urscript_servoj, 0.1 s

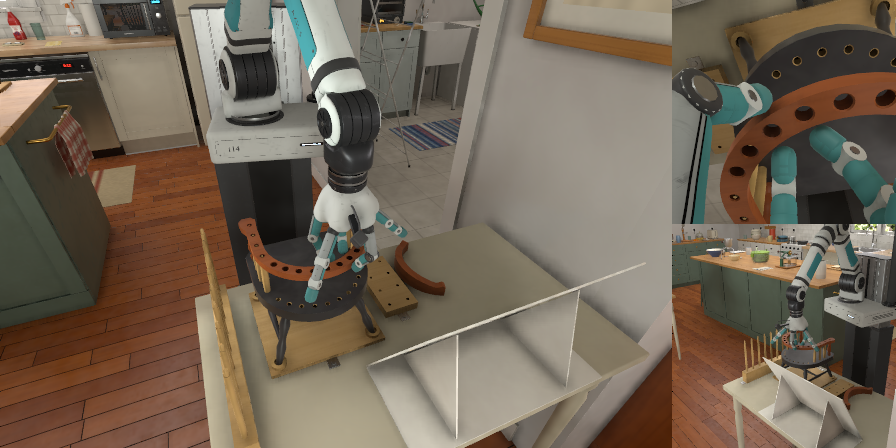R joints -19 24 114 1 44 163, 508 157 241, -3 0 -100, -81 -58 2, 36, tips 0 -26 146, 113 -37 129, 15 21 146, -15 21 147, -113 -37 129. Torso joints 712. Base. Camera 996 66 662, -81 12 -58, 15 99 0
servoj([-0.3308, 0.4146, 1.9866, 0.0111, 0.7649, 2.8423])
rq_move(197)
set_thumb([0.000, -0.026, 0.146])
set_index([0.113, -0.037, 0.129])
set_middle([0.015, 0.021, 0.146])
set_ring([-0.015, 0.021, 0.147])
set_little([-0.113, -0.037, 0.129])
set_torso([0.712])
set_base([0.000, 0.000, 0.0000])

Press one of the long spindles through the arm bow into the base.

servoj([-0.3332, 0.3842, 2.0008, 0.0048, 0.7649, 2.8494])
rq_move(196)
set_index([0.112, -0.036, 0.129])
set_little([-0.112, -0.036, 0.130])
